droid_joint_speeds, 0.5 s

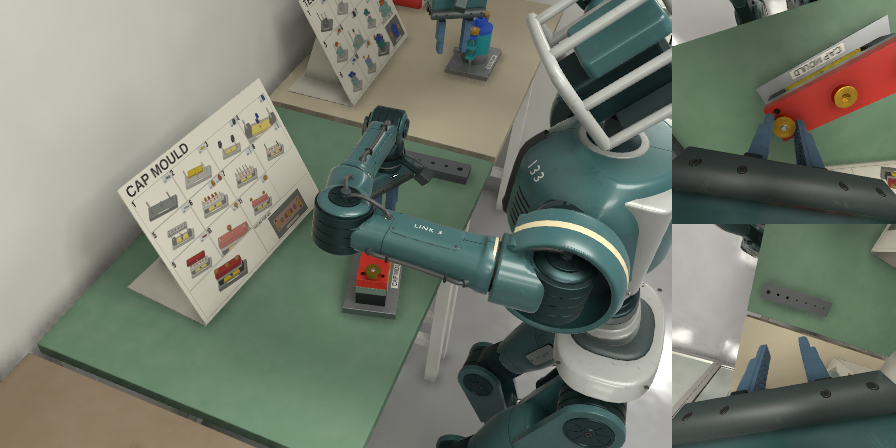R joints 148 69 -125 104 -67 105 89, 380 -380 303, 0 0 -100, 85 53 0, 39. L joints 93 7 -96 94 93 -84 -121, 397 -52 100, -1 -1 -100, 46 89 -1, 27. Torso joints 400. Base. Camera 61 967 1046, 29 -68 -68, -92 -40 1

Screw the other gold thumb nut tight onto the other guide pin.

[0.00, 0.00, 0.00, 0.00, 0.00, 0.00, 0.00, 0.64, 0.02, -0.01, 0.02, -0.01, 0.02, -0.03, -0.01, 0.64, 0.000, 0.000, 0.000, 0.000]
